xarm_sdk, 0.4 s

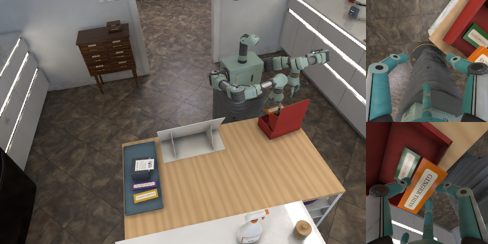R 404 60 123, 0 -1 -100, -100 -4 0, 48, tips 0 -45 147, 19 17 144, -19 17 144. L 336 223 154, 0 0 -100, 89 -46 0, 88, tips 0 52 147, 45 -26 147, -45 -26 147. Base. Camera 1465 -841 1370, -68 16 -72, 31 95 -8
right.set_servo_cartesian([404.0, 60.2, 123.0, 179.9, -0.6, -87.5])
right.set_gripper_position(287)
right.move_thumb(0.0, -44.6, 146.9)
right.move_index(19.2, 17.3, 143.7)
right.move_middle(-19.4, 16.7, 143.6)
left.set_servo_cartesian([336.3, 222.8, 153.5, 180.0, 0.1, 62.9])
left.set_gripper_position(526)
left.move_thumb(0.0, 52.3, 146.8)
left.move_index(44.6, -26.3, 146.9)
left.move_middle(-44.7, -26.3, 146.6)
base.move(0.0, 0.0, 0.0)

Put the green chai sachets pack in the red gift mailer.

right.set_servo_cartesian([462.3, 74.6, 93.4, 180.3, -0.2, -87.4])
right.set_gripper_position(197)
right.move_thumb(0.0, -17.3, 139.8)
right.move_index(19.0, -0.7, 140.3)
right.move_middle(-20.2, -0.3, 140.5)
left.set_servo_cartesian([332.2, 225.6, 158.0, 180.1, 0.1, 48.3])
left.move_thumb(0.0, 52.7, 146.7)
left.move_index(44.9, -26.4, 146.9)
left.move_middle(-44.1, -26.4, 146.8)
base.move(0.0, -0.1, 0.0)
